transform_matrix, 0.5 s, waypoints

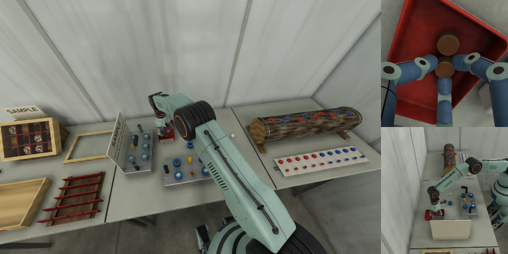R 619 214 843, -1 1 -100, 13 99 0, 19, tips 0 -17 146, 15 9 146, -15 9 146. Base. Camera 48 190 1519, 63 -17 -75, -25 -97 0
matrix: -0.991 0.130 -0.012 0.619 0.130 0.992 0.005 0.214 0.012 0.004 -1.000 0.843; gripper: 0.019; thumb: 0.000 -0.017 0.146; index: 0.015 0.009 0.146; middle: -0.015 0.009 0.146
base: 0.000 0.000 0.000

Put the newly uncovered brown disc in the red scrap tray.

matrix: -0.992 0.125 -0.011 0.619 0.124 0.992 0.005 0.214 0.011 0.003 -1.000 0.841; gripper: 0.026; thumb: 0.000 -0.021 0.147; index: 0.019 0.012 0.147; middle: -0.018 0.011 0.146
base: -0.001 0.000 0.000
